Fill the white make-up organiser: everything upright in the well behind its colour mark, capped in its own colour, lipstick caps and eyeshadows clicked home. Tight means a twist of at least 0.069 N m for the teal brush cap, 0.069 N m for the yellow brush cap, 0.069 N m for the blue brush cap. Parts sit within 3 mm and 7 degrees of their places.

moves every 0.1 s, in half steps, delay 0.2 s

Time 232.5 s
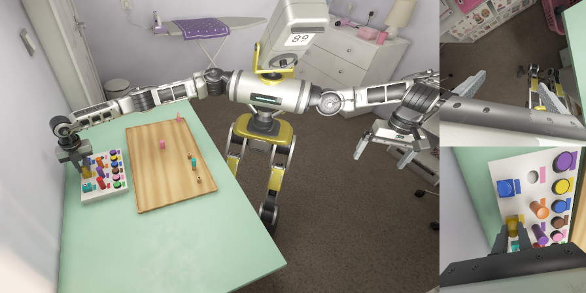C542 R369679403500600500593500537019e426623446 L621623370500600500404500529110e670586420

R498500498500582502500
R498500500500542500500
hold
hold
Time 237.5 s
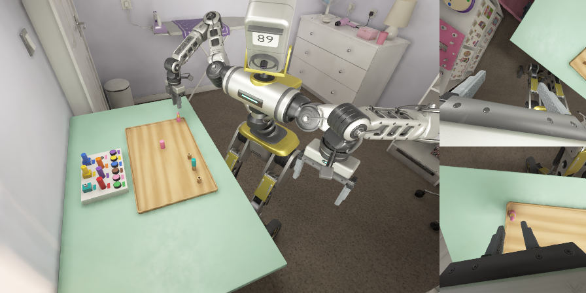C542 R447669510500600500565500424034e491579553 L566623343500600500428500570110e634585365

Re500506506
hold
hold
hold
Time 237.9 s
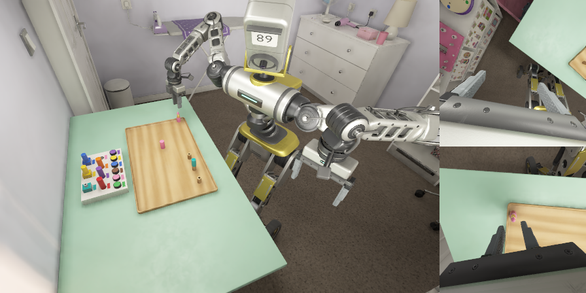C542 R447669510500600500565500424034e492579554 L566623342500600500429500570110e633586364

R500512498
R500524498
R498530498
R498528500
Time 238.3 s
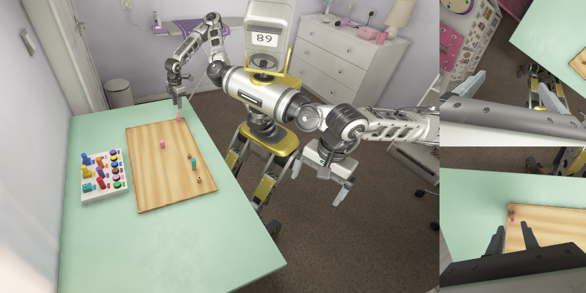C542 R447671510500600500565500424034e492580555 L566623342500600500429500570110e633586364

R500518500
hold
hold
hold
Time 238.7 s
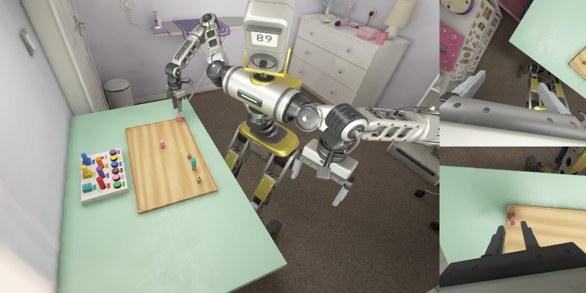C542 R447675510500600500565500424034e488581554 L566623342500600500429500570110e633586364

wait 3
R500512500
R500526498
R498546498
R498556500
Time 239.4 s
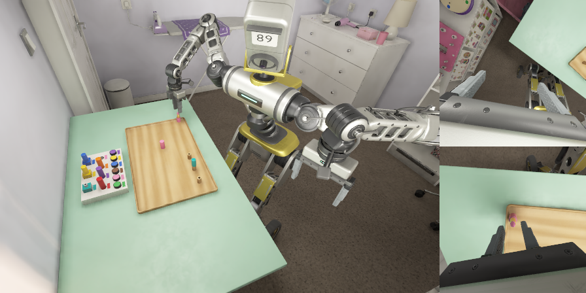C542 R447677510500600500565500424034e487581554 L566624342500600500429500570110e632586364

R500550500
R502532500
R500516500500500502500
hold
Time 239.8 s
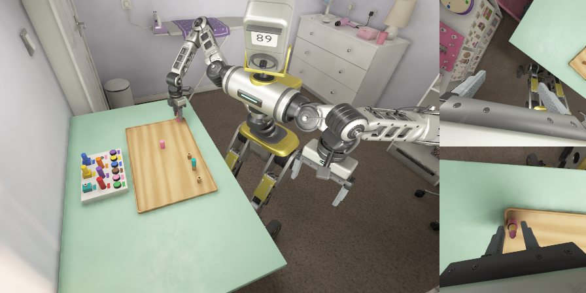C542 R447687510500600500565500424034e479585554 L566623342500600500429500570110e633586364

hold
R500498500500500500465
hold
R500500500
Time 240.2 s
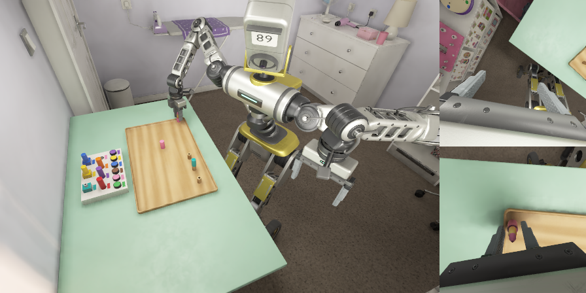C542 R447689510500600500565500424034e478586554 L566623342500600500429500570110e633586364

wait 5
R498500500
hold
hold
hold
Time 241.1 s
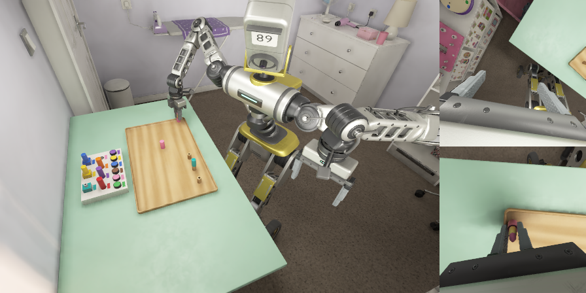C542 R446688510500600500565500424020e478586554 L566623342500600500429500570110e633586364

R500484498e514498505
R496466496
R481446481
R466436462
R449444441
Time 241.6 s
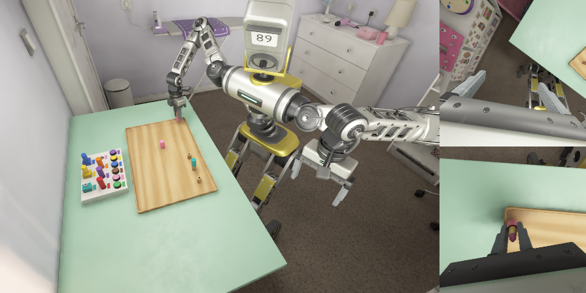C542 R446685509500600500565500424020e480585554 L566623342500600500429500570110e632586364

R436458428
R429474422
R427484419
R427494417
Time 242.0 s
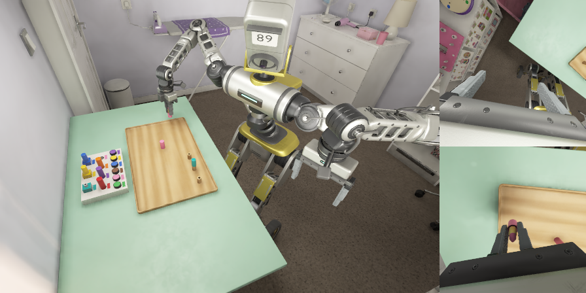C542 R436673498500600500565500424020e472589553 L566623342500600500429500570110e633586364

R427498417
R427500417
R427500417
R427500417
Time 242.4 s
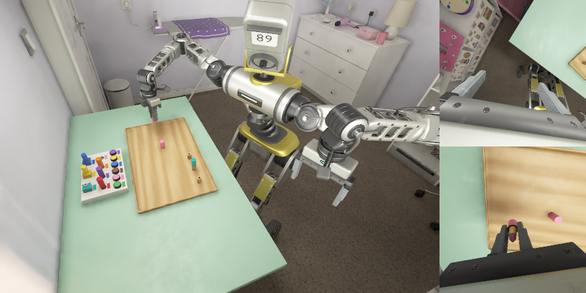C542 R420671481500600500565500424020e452603544 L566623342500600500429500570110e633586364

R427500417e443568410
R427500417e450550403
R427500415
R427500417
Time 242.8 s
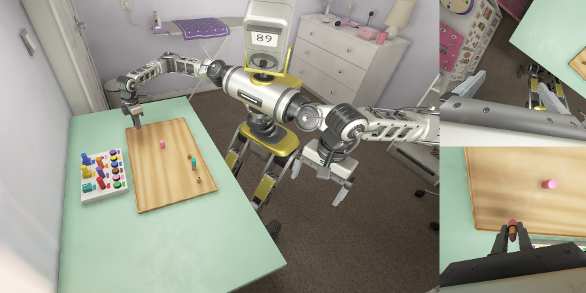C542 R404671463501600500564500424020e438620527 L566623342500600500429500570110e633586364

R427500417
R425502417
R425504419
R434514430
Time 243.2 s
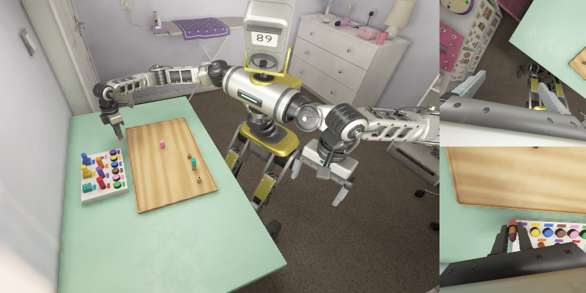C542 R388671446501600500564499423020e429627503 L566623342500600500429500570110e633586364

R444526440
R460534460
R479536483
R490526497
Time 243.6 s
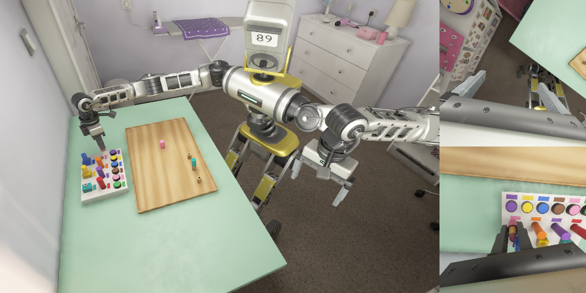C542 R375674430501600500564499424020e428625478 L566623342500600500429500570110e633586364

R496512502
R498502500
hold
hold
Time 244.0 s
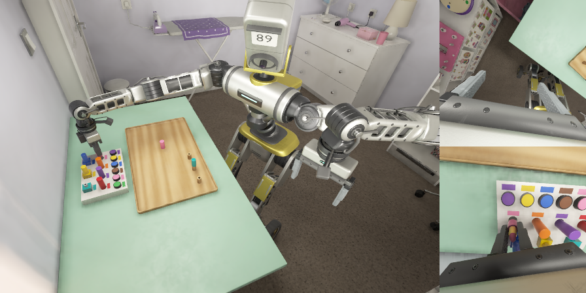C542 R372680428500600500565500424020e429625472 L566623342500600500429500570110e633586364

hold
R500500500
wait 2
R502506500
R504512500
R502512500
R500506500
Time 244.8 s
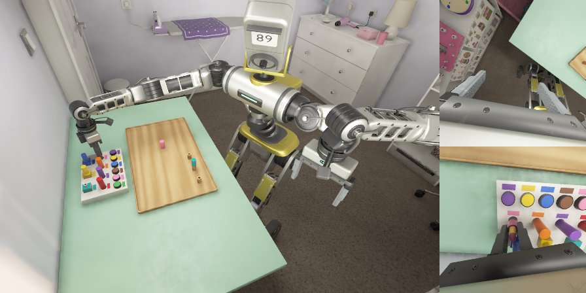C542 R372680428500600500565500424020e429626472 L566623342500600500429500570110e633586364

R500508500
R500512500
R500510500
hold
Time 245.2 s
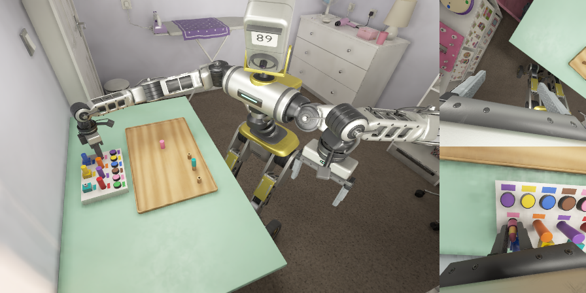C542 R373682428500600500565500424020e429627473 L566623342500600500429500570110e633586364

hold
R500510500
R502518500
R502518500
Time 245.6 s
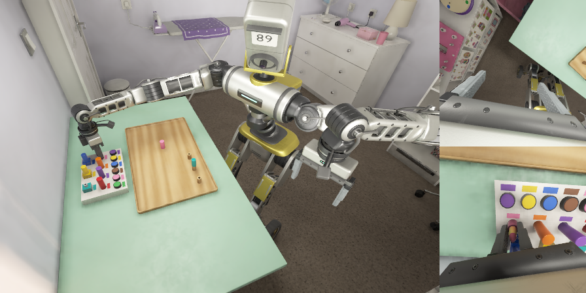C542 R373683428500600500565500424020e429627472 L566623342500600500429500570110e633586364

R500510500500500500510
R500504500500500500509
hold
hold
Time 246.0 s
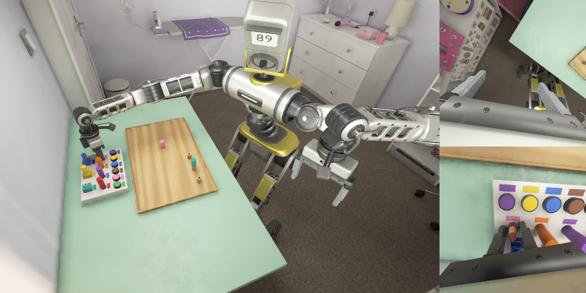C542 R373687428500600500565500424029e430628472 L566623342500600500429500570110e633586364

hold
hold
R500484500
R504466502
R523450511
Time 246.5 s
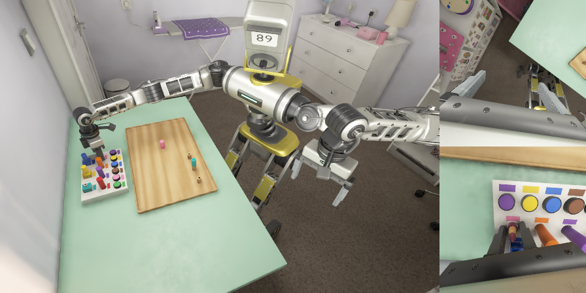C542 R373687428500600500565500424029e430628472 L566623342500600500429500570110e633586364

R545444521498500498503
R568448532
R588460539
R600474544502500500500
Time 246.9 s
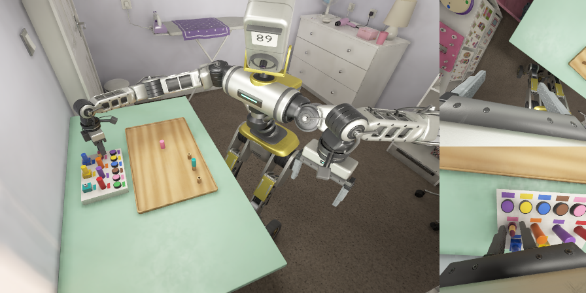C542 R377677430500600500565500424032e428627482 L566623342500600500429500570110e633586364

R603486546
R605496546
R605500546
R605500546
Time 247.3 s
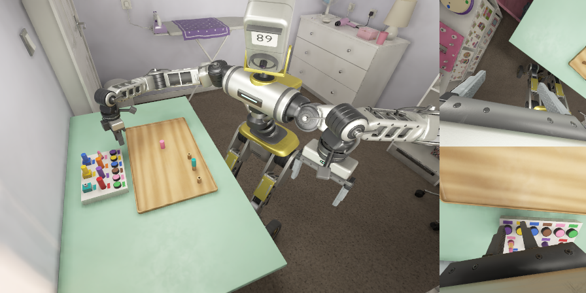C542 R397671439499600500565501424032e430628502 L566623342500600500429500570110e633586364

R605500546500500498503
R602504544
R596508542
R570518530
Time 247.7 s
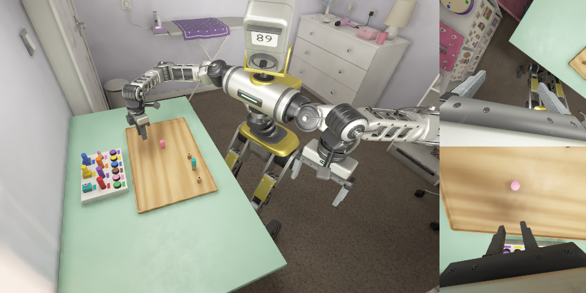C542 R420671448499600500565501424035e434625518 L566623342500600500429500570110e633586364

R539526516
R516524507
R504510502500500498500
hold
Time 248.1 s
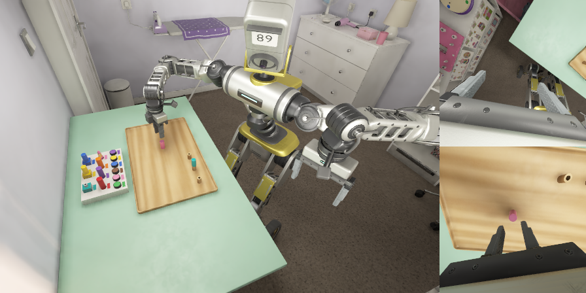C542 R435674455499600500565500424035e438622527 L566623342500600500429500570110e633586364

hold
R500512500
R500528500
R500548500
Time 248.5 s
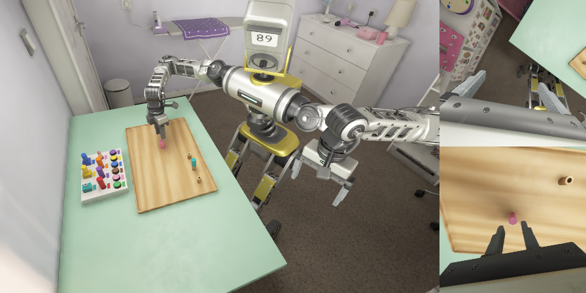C542 R435675455500600500565500424035e438622527 L566623342500600500429500570110e633586364

R500558500
R500552500
R500536500
R500516500
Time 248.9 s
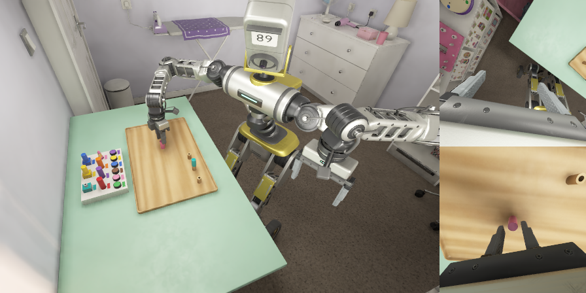C542 R435684455500600500565500424035e438624527 L566623342500600500429500570110e633586364

hold
R500500500
R500500500500500500465
hold
